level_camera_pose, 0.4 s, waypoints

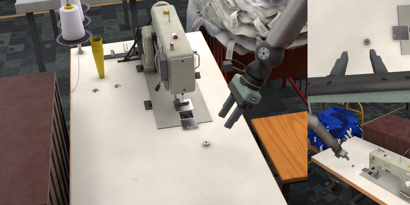R 138 858 1204, -54 83 -11, -19 1 98, 46. Camera 961, -4 55 84, 100 8 0
R534715551446583489481501598046

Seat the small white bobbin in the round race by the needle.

R525727556431571486480500598043
